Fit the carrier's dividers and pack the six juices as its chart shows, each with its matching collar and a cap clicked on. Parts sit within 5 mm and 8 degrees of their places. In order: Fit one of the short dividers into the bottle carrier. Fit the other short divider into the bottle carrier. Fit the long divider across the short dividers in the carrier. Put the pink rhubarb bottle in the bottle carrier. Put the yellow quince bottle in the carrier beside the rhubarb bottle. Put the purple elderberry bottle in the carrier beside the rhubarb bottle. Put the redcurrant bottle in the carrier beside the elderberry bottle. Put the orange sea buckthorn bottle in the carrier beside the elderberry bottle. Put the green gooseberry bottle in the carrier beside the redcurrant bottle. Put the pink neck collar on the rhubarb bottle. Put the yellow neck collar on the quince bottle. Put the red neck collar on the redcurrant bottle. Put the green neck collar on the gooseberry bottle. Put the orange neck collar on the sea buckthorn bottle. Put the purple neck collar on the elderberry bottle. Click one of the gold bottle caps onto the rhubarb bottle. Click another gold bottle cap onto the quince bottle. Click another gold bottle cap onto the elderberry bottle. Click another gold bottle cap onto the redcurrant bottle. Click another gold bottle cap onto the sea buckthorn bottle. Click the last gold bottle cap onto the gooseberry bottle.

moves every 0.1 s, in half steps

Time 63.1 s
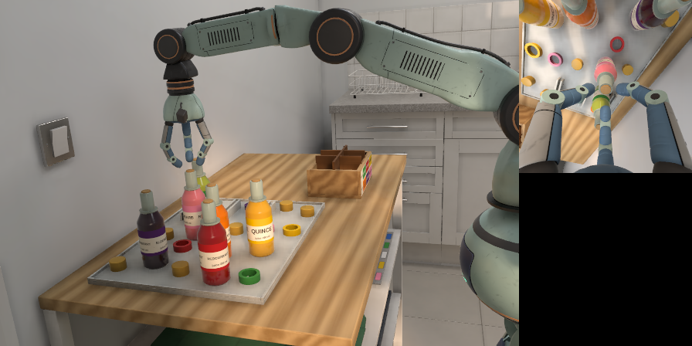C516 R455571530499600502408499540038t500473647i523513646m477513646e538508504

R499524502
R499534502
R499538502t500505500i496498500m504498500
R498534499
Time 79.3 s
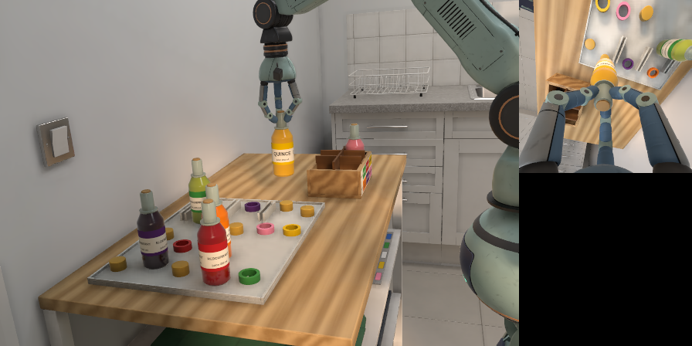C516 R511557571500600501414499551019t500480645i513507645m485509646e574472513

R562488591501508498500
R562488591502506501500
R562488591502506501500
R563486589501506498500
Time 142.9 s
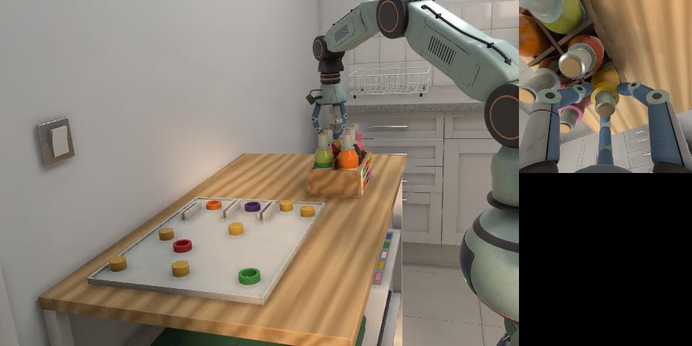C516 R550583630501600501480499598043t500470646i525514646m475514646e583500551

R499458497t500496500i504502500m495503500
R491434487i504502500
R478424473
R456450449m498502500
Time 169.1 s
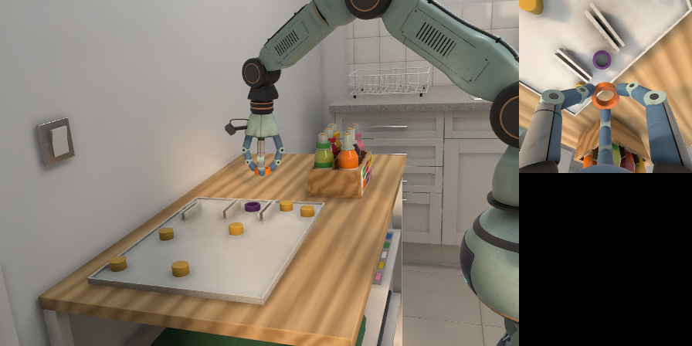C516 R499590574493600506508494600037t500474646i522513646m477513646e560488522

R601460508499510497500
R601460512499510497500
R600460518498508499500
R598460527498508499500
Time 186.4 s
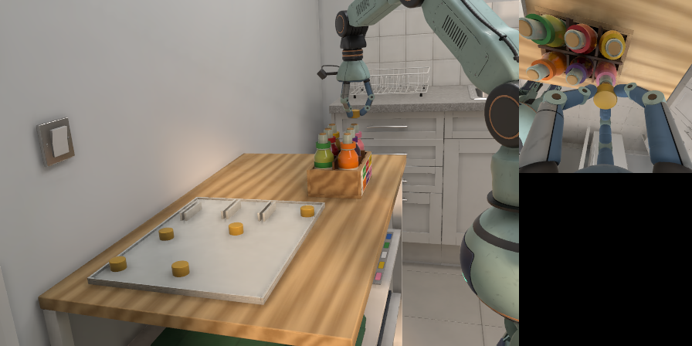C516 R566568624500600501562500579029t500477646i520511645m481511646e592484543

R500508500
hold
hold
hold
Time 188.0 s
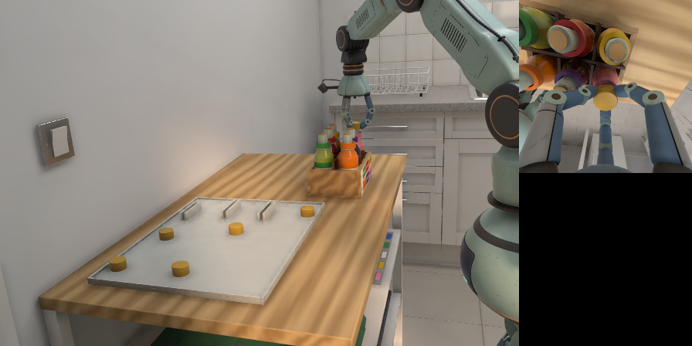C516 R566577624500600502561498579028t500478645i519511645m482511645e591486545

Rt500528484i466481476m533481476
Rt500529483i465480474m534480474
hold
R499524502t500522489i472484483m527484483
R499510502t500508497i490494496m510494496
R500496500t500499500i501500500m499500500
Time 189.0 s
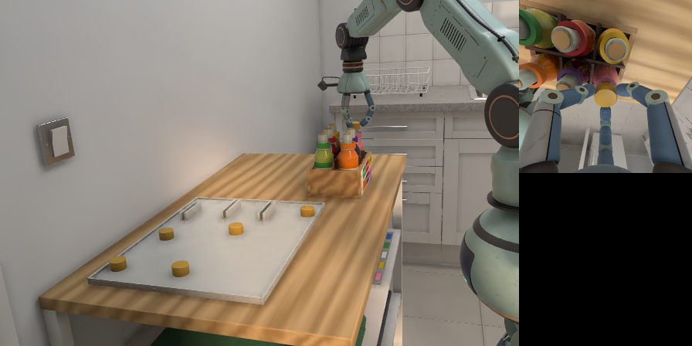C516 R566575624500600501562499579035t500474645i522513645m479512645e592486545

R494470490500498500500t500501500
R485466477500494500500t500501500m499501500
R469474449500490500500t500498501i502501501m498501501
R455488424500484500500t500497501m497502501
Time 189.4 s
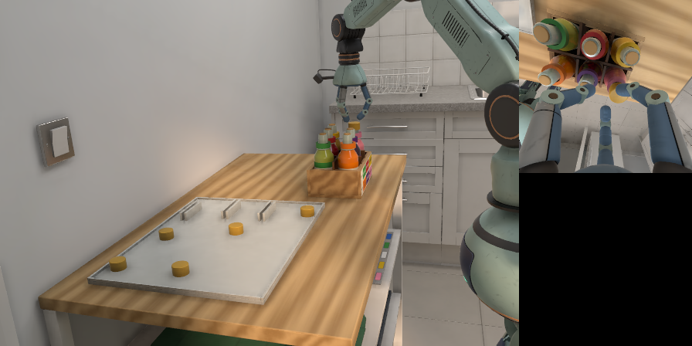C516 R561569616500600501557499582037t500474646i523513646m478513645e591481539

R447498413500480500500t500496501i503501501m497502501
R444502410498478499500
R446504411498476499500
R448504412498474499500i501501500
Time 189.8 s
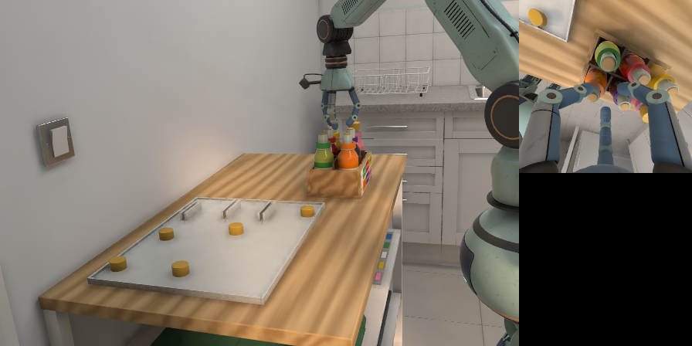C516 R549569597501600501541498591042t500471646i525514646m475514646e587473527

R447506413499472502500
R445506413499472502500
R446506411498472499500
R447508413498472499500
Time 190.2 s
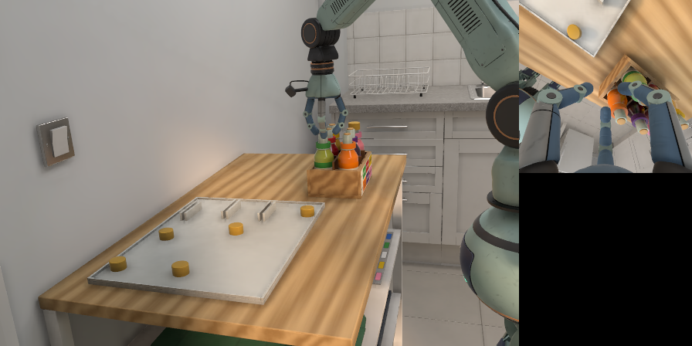C516 R537571577501600501521498598043t500471646i525515646m475515646e585468516

R448516416498472499500
R449526419499474502500
R453544423499474502500
R460562433498474499500
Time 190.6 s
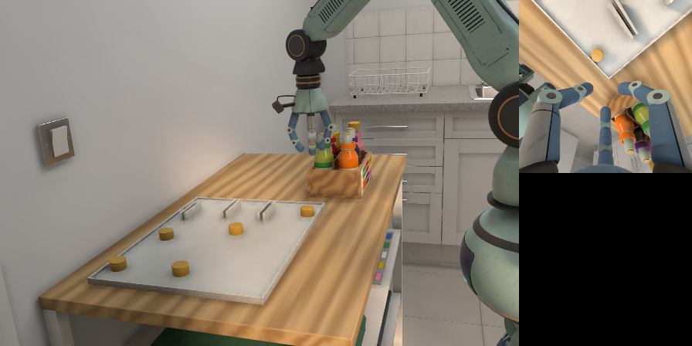C516 R527578559501600501501499600043t500471646i526515646m475515646e581467510

R469580449498476499500
R477590466499480502500
R486592479499482502500
R494582490500486500500
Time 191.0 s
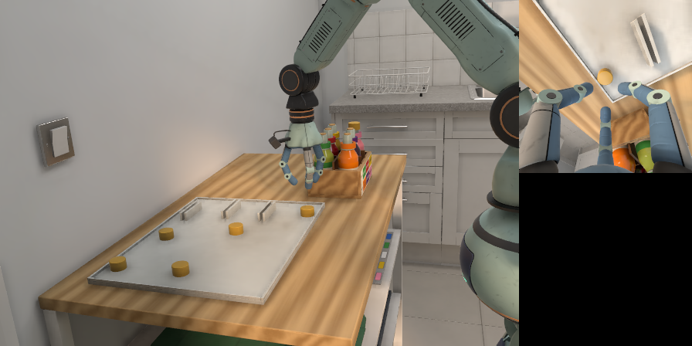C516 R522597553501600501485499599043t500471646i526515646m475515646e572473512

R499560497500492500500
R500536500499496502500
R500516500
R502506501
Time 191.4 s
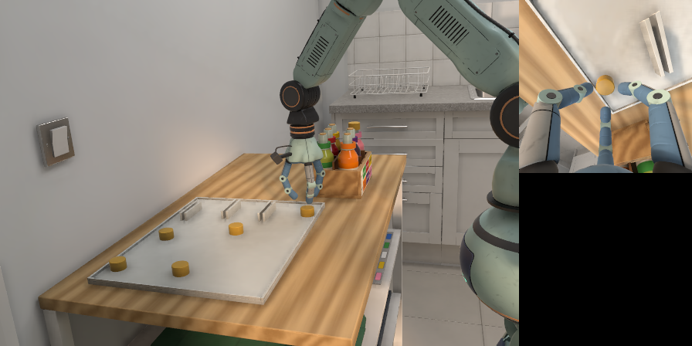C516 R522604552500600501483500598043t500471646i526515646m475515646e568477515

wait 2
R500500500
hold
R500502500
R500510500
R500518500
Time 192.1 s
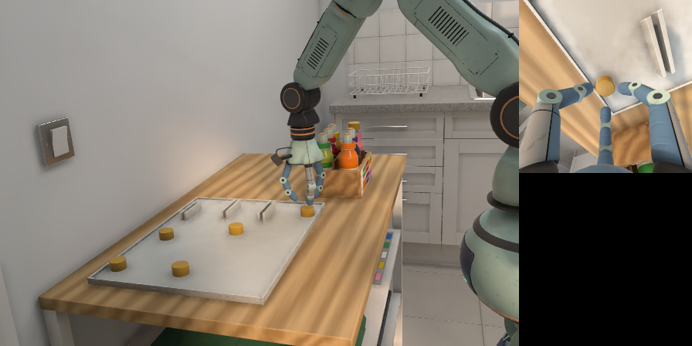C516 R522606552500600501483499598043t500471646i526515646m475515646e567478515

R500528500
R500532500t500504500i496498500m503498500
R500528500
R500518500t500504500
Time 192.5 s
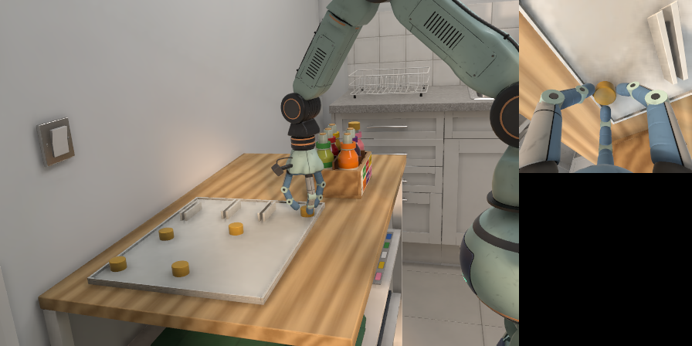C516 R522612552500600500483500598036t500474646i523513646m477513646e565481517

Rt500504500i496498500m503498500
R501504498t500504500i497498500m503498500
Rt500504500i497498500m503498500
R500500500t500503498i496497498m504497498
Rt500510496i487492494m513493494
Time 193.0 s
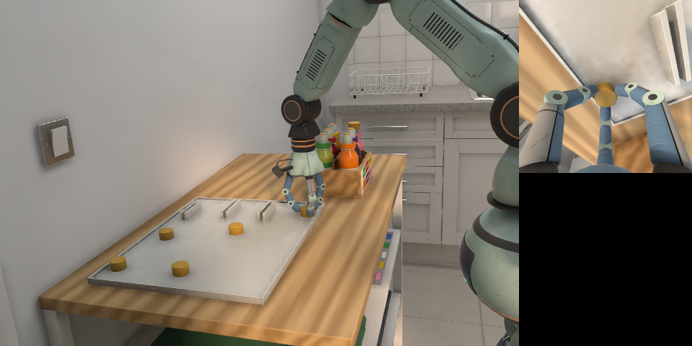C516 R522612552500600501483499598032t500477647i521512647m479512647e564482518

Rt500516492i479488488m521488488
Rt500518492i478487488m522488488
R500490500t500517492i479488488m521488489
R502474501m520488489
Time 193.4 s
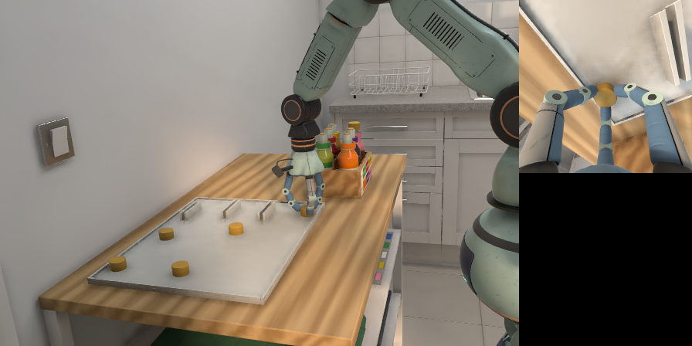C516 R522612552500600501483499598029t500478646i519512646m481512645e565481517

R502450501
R503426504
R504410511
R506404519
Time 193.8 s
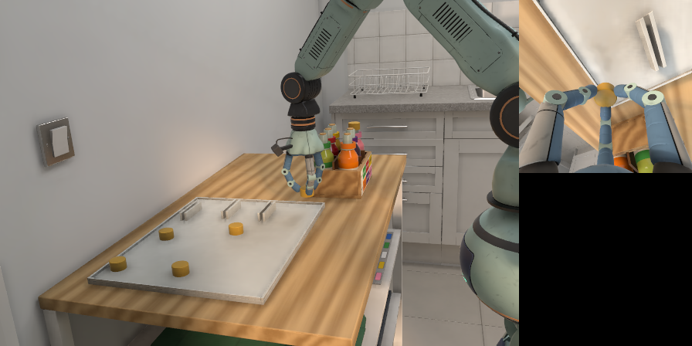C516 R523597554500600501483499598029t500478646i519512646m481512645e571474513

R510404529
R515408541
R521420557
R525434571
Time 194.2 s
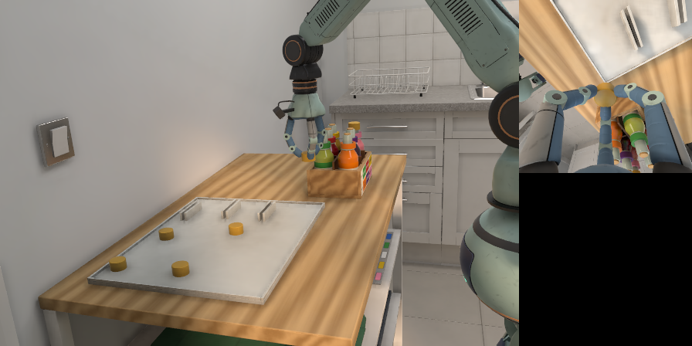C516 R526577563500600501483499599029t500478646i519512646m481512645e580468511

R529452581
R532464589
R534478593
R533486595
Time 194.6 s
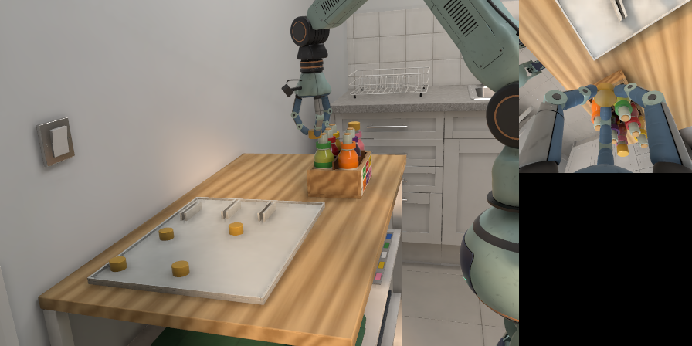C516 R533569581500600500483500599029t500478646i519512646m481512645e582470519

R535488596
R535488596
R535488596
R533490595
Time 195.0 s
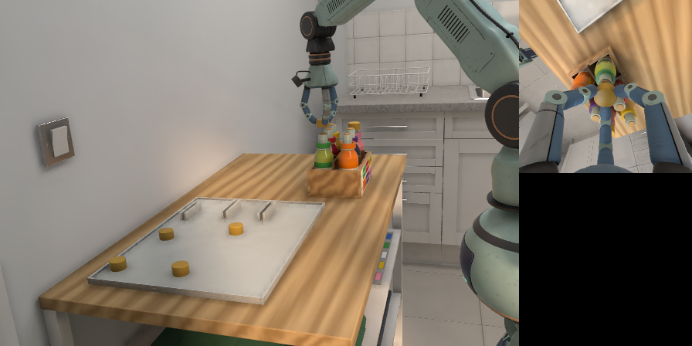C516 R541566603500600500483500599029t500478646i519512646m481512645e583478531

R533490596
R533492595i480487488m519487489
R532498588
R529504577
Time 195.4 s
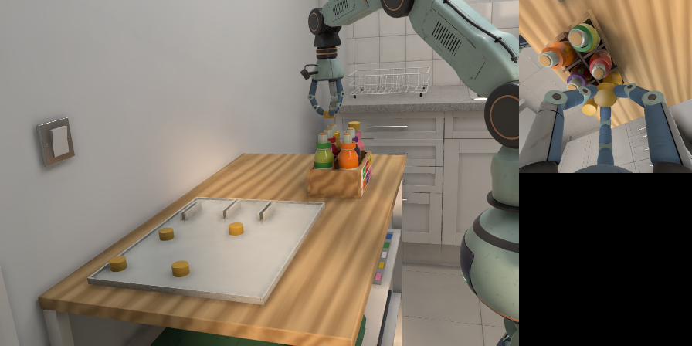C516 R548564623501600500483500599029t500478646i519511645m481511645e584490545

R517512546
R505518516
R499514502
hold
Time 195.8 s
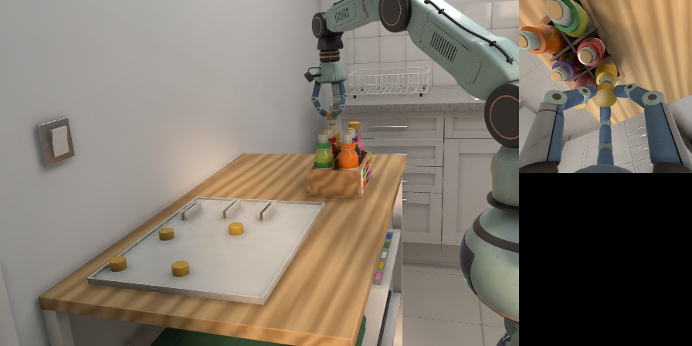C516 R550567629501600500483500599029t500478646i519511645m480511645e584496550

R500502500
hold
Ri481487489
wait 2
R499512502
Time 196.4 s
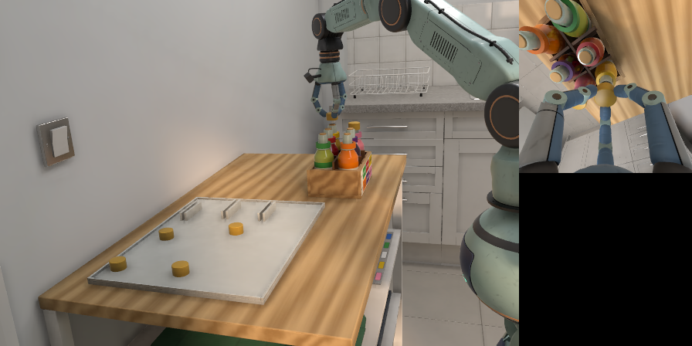C516 R550568629501600501483499599029t500478646i519511645m480511645e584496550

R499522502
R499524502
R500520500
R500512500
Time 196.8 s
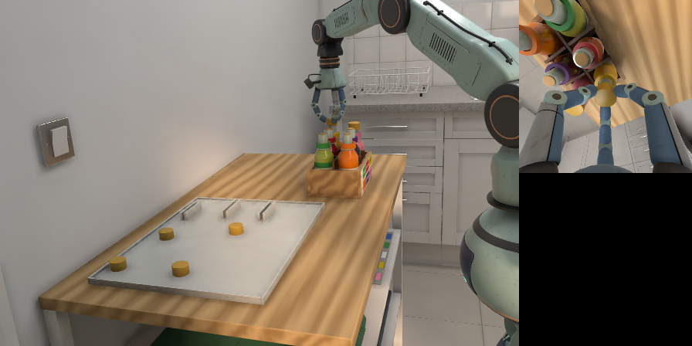C516 R550572630501600501483500599029t500478646i519511645m480511645e584497550

R500504500
hold
hold
R500514500t500521489i477484486m524486486
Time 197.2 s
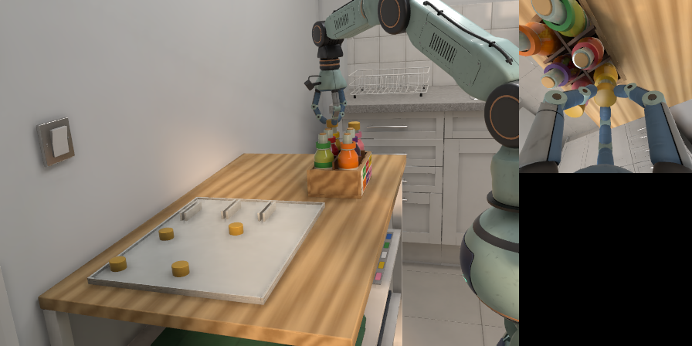C516 R550573630501600501483499599029t500478646i519511645m480511645e584497550

R500528500t500529483i468479476m533481476
R500532500t500530482i467478474m534480474
R500530500t500530482
R499530502
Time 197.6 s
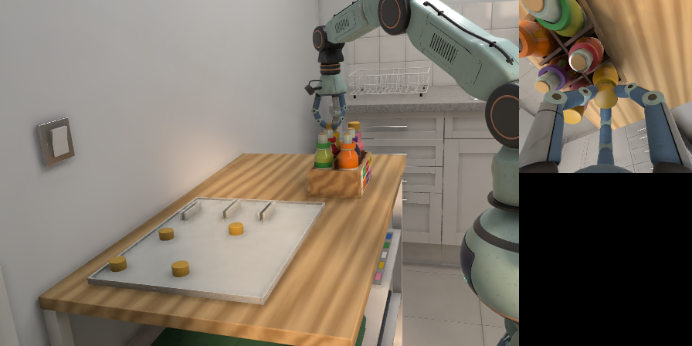C516 R550576629500600502483499599027t500479645i519512645m482511644e584498550

Rt500529483i465479473m534480474
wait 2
R499508502t500515493i481488490m519489490
R499494502t500499500i500499500m501500500
R499492502t500498500i501501500m499501500
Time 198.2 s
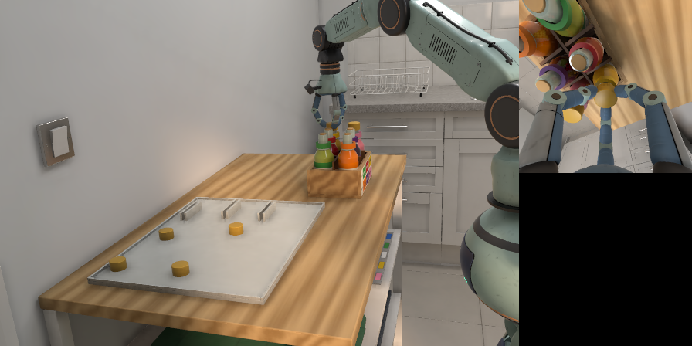C516 R550576630501600501483500599029t500477645i520512645m481512645e584498551

R500492500t500497500i503502500m497502500
R499486497
R499476497t500501500i499500500m501499500
R495462493t500496500i503502500m497501500
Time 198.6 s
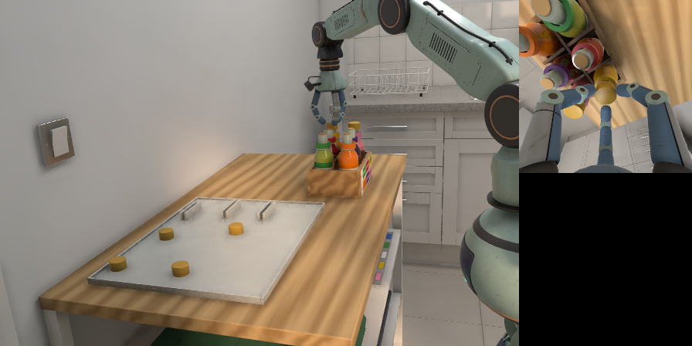C516 R550572629501600501483499599035t500475645i522514645m479513645e584497550

R487454482t500495501i504502501m496502501
R467468454i505502501m495503501
R447490427t500497501m496502501
R437508415
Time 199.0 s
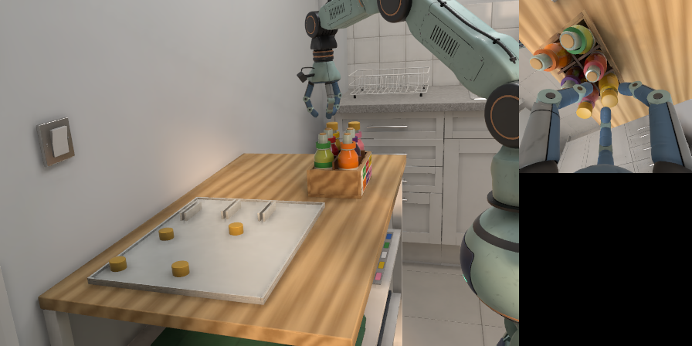C516 R543566620501600501483499599044t500470646i526515646m474515646e582490543

R437518415
R436524417t500499500i501500500
R440526419
R440528419
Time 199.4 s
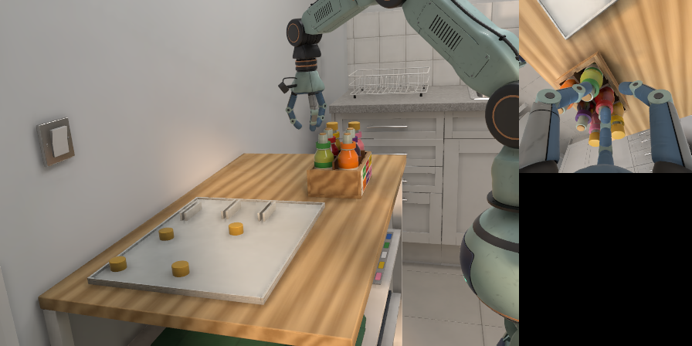C516 R529571601501600501483499599046t500469646i527515646m473516646e576483532

R438528418
R439528416
R440526419
R438528418
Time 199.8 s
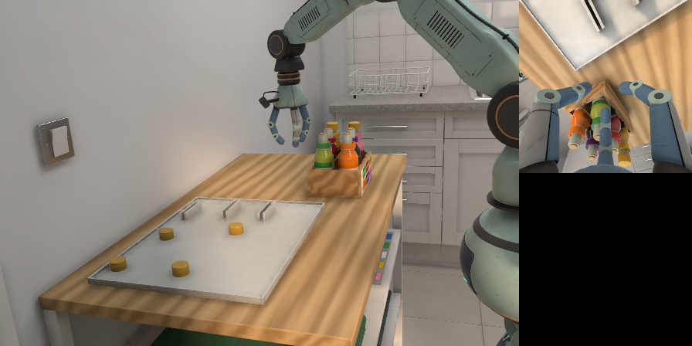C516 R516577583501600501483499599046t500469646i527515646m473516646e571481524

R440528419
R439528416
R438528418
R440528419
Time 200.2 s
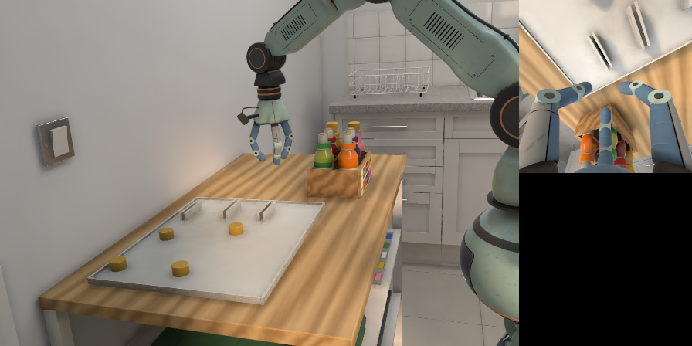C516 R502583565501600501483499599046t500469646i527515646m473516646e564482517

R438528418
R440528419
R440530419
R440536419
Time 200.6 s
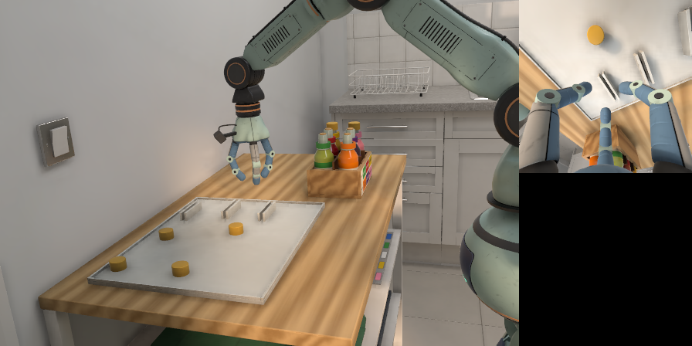C516 R489589547501600501483499599046t500469646i527515646m473516646e556485510

R442542424
R453554437
R465558454
R481550475
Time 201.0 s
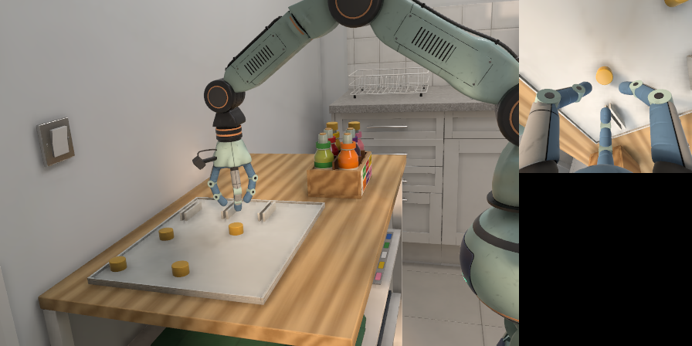C516 R479600533501600501483499599046t500469646i527515646m473516646e548493506

R495534493
R500518500
hold
hold
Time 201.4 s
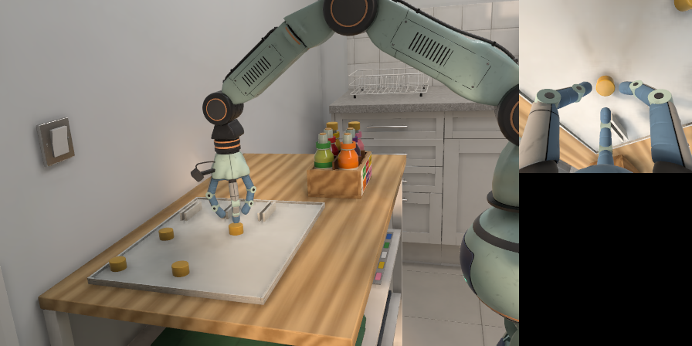C516 R478605532500600501483499599046t500469646i527515646m473516646e546495506

hold
R502510501
R502522501
R499532502
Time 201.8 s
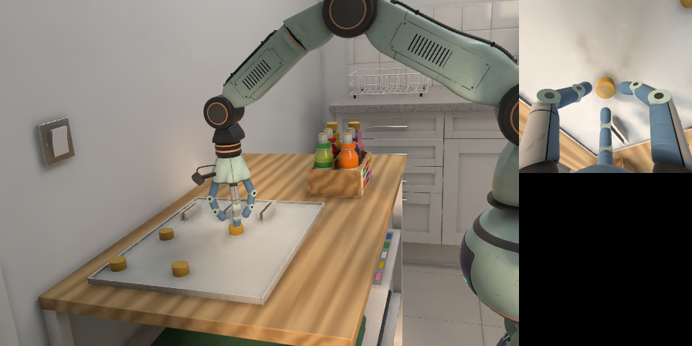C516 R478608532500600501483500598046t500469646i527515646m473516646e546496506

R499534502t500505500i496498500m504498500
R500526500
R500520500m504498500
R500510500502500501500t500505500i496498500m504498500
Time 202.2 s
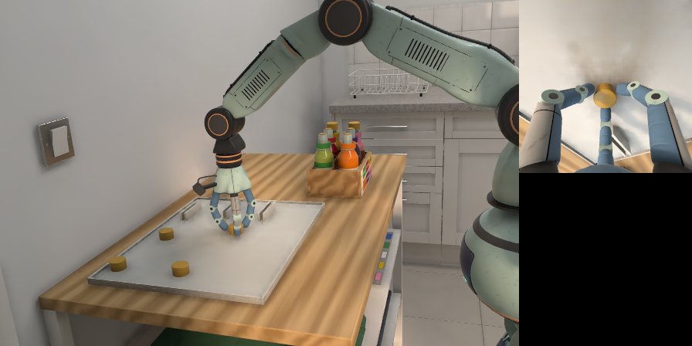C516 R478614532500600501483499598038t500474646i523514646m477514646e544500507

Rt500505500i496498500m503498500
Ri496498500m504497500
Ri496498500m504497500
Rt500506498i493495497m508495497
